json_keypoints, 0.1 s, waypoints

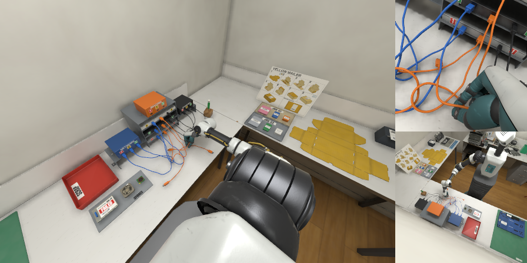R 413 -410 47, -7 31 -95, 100 7 -5, 0, tips 15 40 125, 17 53 126, 7 44 74, -10 40 66, -21 39 59. Base. Head -50 48. Camera 41 -66 748, 43 -51 -75, -77 -64 0
{"arm": {"points": [421.7, -447.3, 160.4, 402.9, -411.1, 47.1, 422.8, -409.6, 46.0], "thumb": [15.1, 40.2, 124.5], "index": [16.7, 53.2, 125.9], "middle": [6.5, 43.9, 74.0], "ring": [-9.9, 40.1, 65.9], "little": [-21.5, 39.3, 59.5]}, "base": [0.0, 0.0, 0.000], "head": [-0.871, 0.838]}

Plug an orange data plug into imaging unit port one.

{"arm": {"points": [422.2, -447.2, 167.8, 403.2, -410.8, 54.6, 423.1, -409.3, 53.5], "thumb": [15.1, 45.2, 124.5], "index": [17.8, 47.2, 124.9], "middle": [6.5, 43.0, 73.7], "little": [-20.8, 39.4, 58.9]}, "base": [-0.1, 0.0, 0.000], "head": [-0.868, 0.839]}
